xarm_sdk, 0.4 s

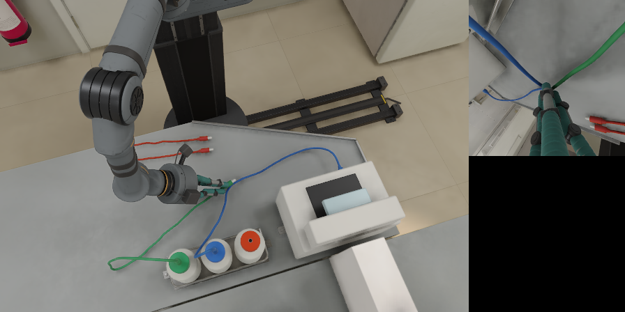R 531 -46 50, 1 67 -74, 8 -74 -67, 10. Base. Camera 840 -96 1023, -37 11 -92, 30 95 -1
arm.set_servo_cartesian([531.0, -46.2, 50.5, -138.2, -3.3, 3.0])
arm.set_gripper_position(69)
base.move(0.0, 0.0, 0.0)

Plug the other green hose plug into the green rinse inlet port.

arm.set_servo_cartesian([530.6, 18.5, 66.4, -137.6, -2.0, -21.4])
arm.set_gripper_position(0)
